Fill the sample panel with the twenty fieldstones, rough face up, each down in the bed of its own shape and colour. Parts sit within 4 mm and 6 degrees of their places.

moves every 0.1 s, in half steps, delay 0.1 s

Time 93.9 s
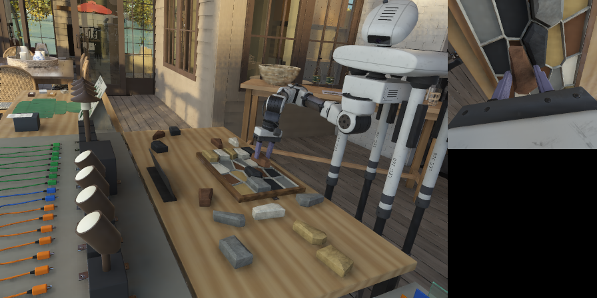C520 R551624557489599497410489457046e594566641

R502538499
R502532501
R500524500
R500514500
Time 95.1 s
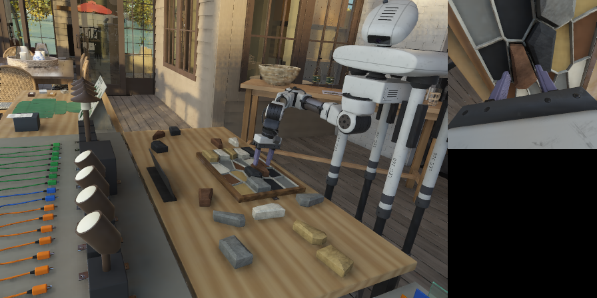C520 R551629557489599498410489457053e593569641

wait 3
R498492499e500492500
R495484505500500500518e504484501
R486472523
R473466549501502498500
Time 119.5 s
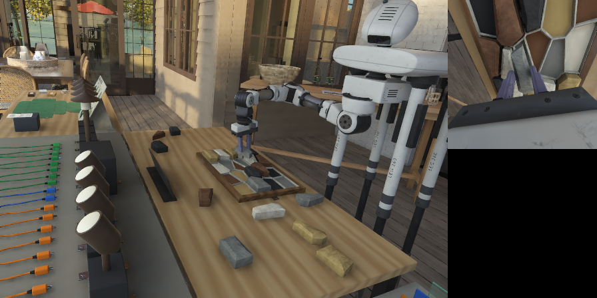C520 R534622577512599510418515445032e589564638

R500498500500500500500
hold
R501502498
R501516498
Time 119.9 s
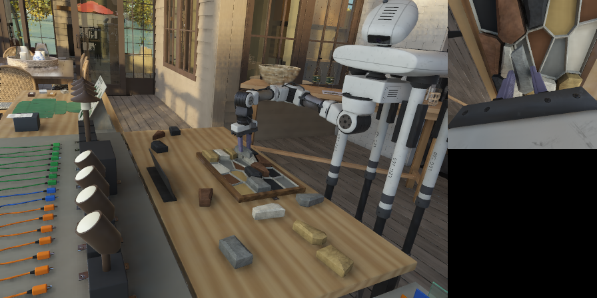C520 R534622577512599509418516445032e589564638

R503534497501498498500
R503542497
R501538498
R500530500
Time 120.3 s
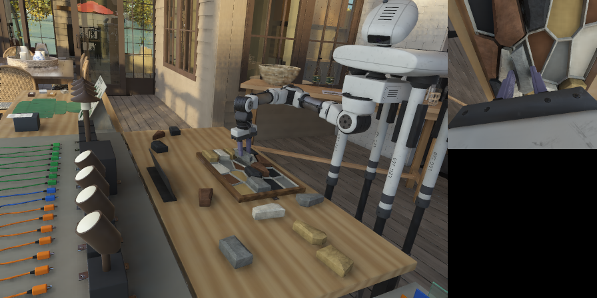C520 R534629577513599510419516444032e588568637

R500524500
R500516500e500500500
R500510500500500500510
R502504501500500500504
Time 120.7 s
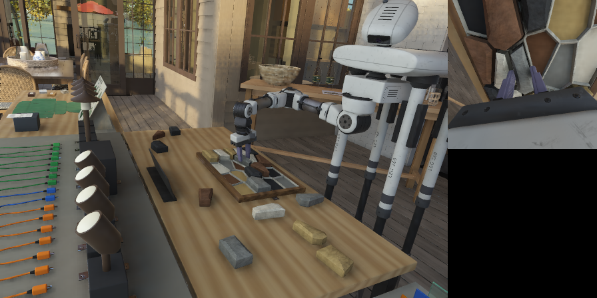C520 R534633577513599510419516444032e588569637

R502500501500500500508
R500488500
R500478500
R500480500
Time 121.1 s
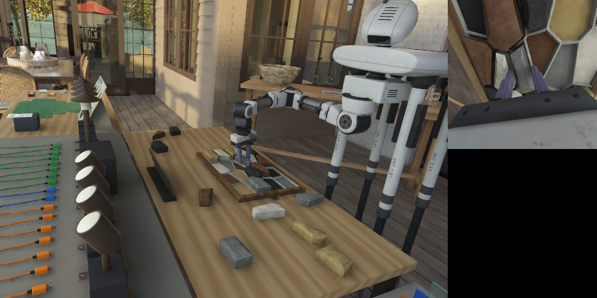C520 R534632577513599510419516444038e588568638

R500492500
hold
hold
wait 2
R500494500
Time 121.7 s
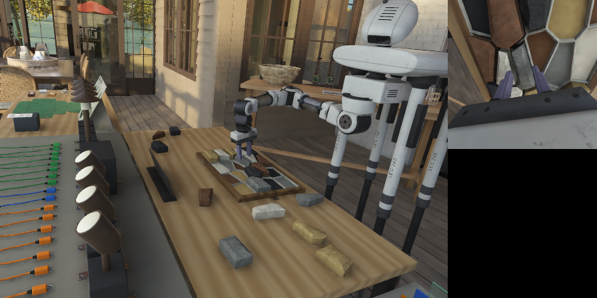C520 R534630577513599510419516444040e588568638

R497484503500500500540
R482470514499504502540
R463462530497510503540
R437466550496514507538e507486504
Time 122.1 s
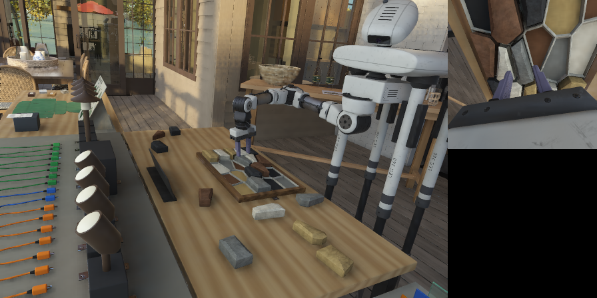C520 R531625580512599509417515446057e589566638

R418478568495518511500e502492501
R405492579495522513500e500502500
R405502581495524513500e493512496
R408512575495522513500e487518493
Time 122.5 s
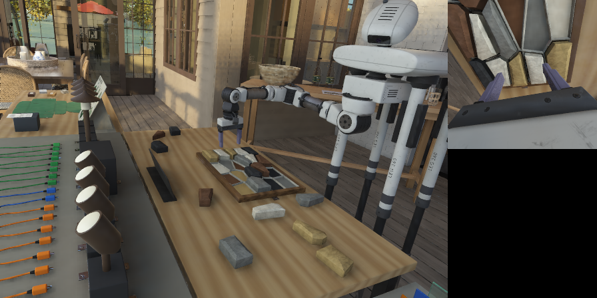C520 R513622595505600503409506459081e588566637

R419518566495518511500e484522490
R442518547496512507500e486516490
R468512527499508504500
R487506509
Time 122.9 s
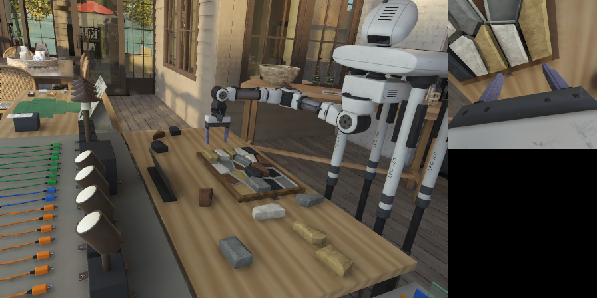C520 R500625605501600500405501468081e585569635

hold
hold
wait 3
B500498500
B501494500
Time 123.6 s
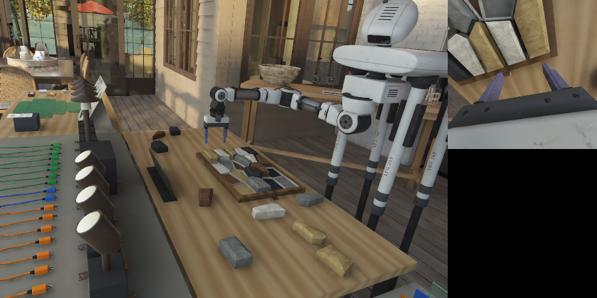C520 R500626605500600500405500468081e585569635

B503489500
B504484500
B505480500
B506476500
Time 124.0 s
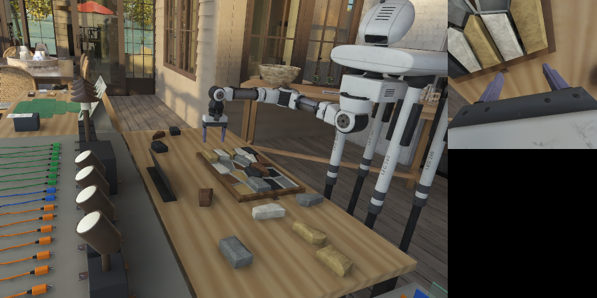C520 R497626608500600500405500468081e582569638

B507472500
B507469500
B508466500
B509463500
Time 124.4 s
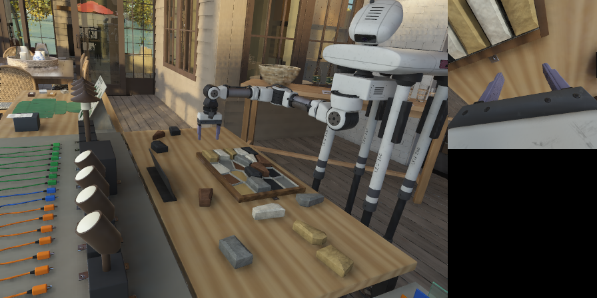C520 R489626619500600500405500468081e573569650

B509460500
B510457500
B510456500
B511455500
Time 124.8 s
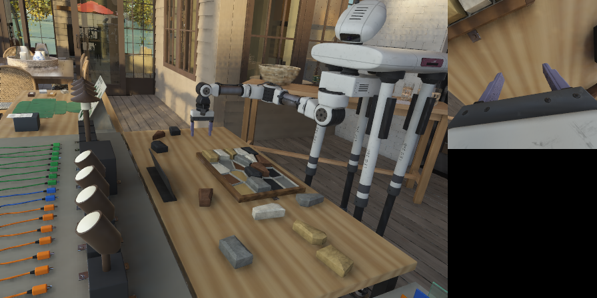C520 R479626633500600500405500468081e563569665

B511454499
B511454499
B511454500
B511454500
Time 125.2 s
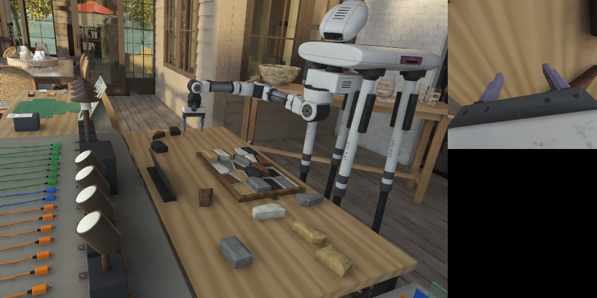C520 R469626646500600500405500468081e554569676

B510455500
B510457500
B510459500
B509462500
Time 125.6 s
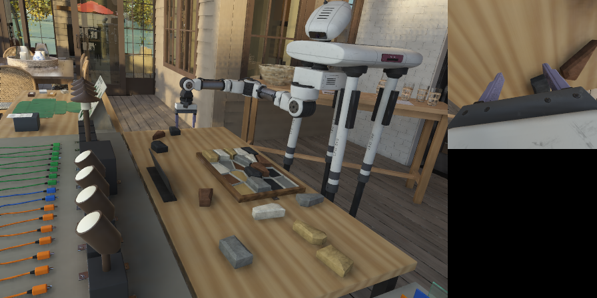C520 R456626663500600500405500468081e540569695

B508464500
B508467500
B507470500
B506475500
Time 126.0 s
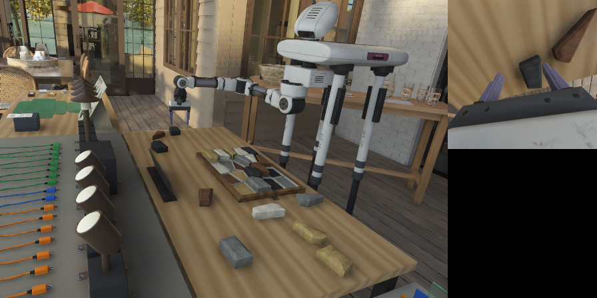C520 R447626675500600500405500468081e531569706

B505479500
B504483500
B503486500
B502491500
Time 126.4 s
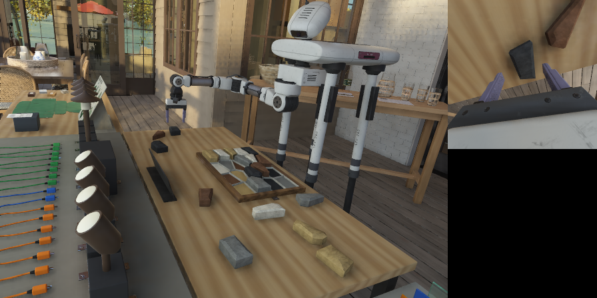C520 R441626682500600500405500468081e526569713

hold
hold
hold
hold
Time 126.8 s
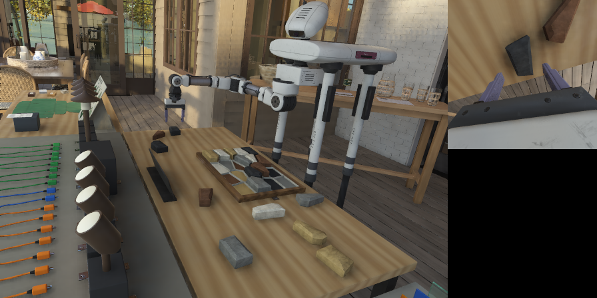C520 R440626683500600500405500468081e526569713

hold
R501520496500498500485
R502540494
R502550494499498498500
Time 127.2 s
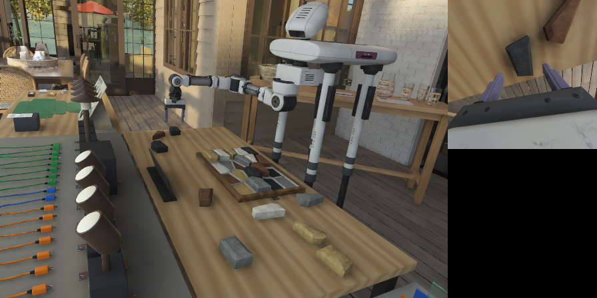C520 R441627683500600500405500468081e526570713

R501544496
R501532498
R500520500
R500510500
